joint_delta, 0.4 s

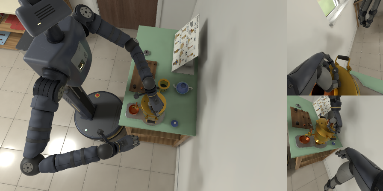R joints -9 70 -1 116 81 -54 -22, 428 -341 268, 0 0 -100, 73 68 0, 96, tips 15 -12 123, 21 106 124, 4 106 125, -13 107 122, -28 104 102. L joints 51 8 -66 81 42 -60 23, 543 -111 222, -8 -9 -99, -74 67 0, 12, tips 17 -27 107, 18 -64 108, 6 -44 64, -10 -43 57, -22 -41 53. Torso joints 825. Base. Camera 542 -484 1313, -7 40 -92, 98 19 1

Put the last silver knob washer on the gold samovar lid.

R500500500501499500502500t500500500i500500500r500500500 L520529523568515444522512t499508500i499492499m500501507r500502506l501503504 B500500500
